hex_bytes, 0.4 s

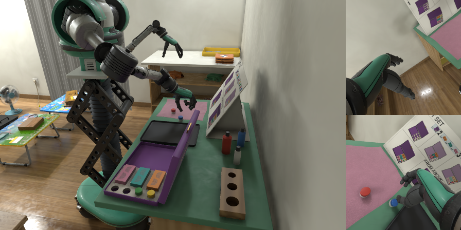R 56 494 1069, 10 99 4, 95 -11 28, 35, tips 15 22 124, 24 72 125, 6 71 125, -10 40 66, -22 39 60. L -13 334 1558, -1 100 1, -97 -1 24, 96, tips 15 12 123, 21 -106 124, 4 -106 125, -13 -107 122, -28 -104 102. Base. Camera 1358, -1 45 90, 100 2 0

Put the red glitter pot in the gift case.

800800800800800800A498008008008008008008008008008008008008008008007FE804800800800800000800800800800800800800800800800800800800800800593A807FD
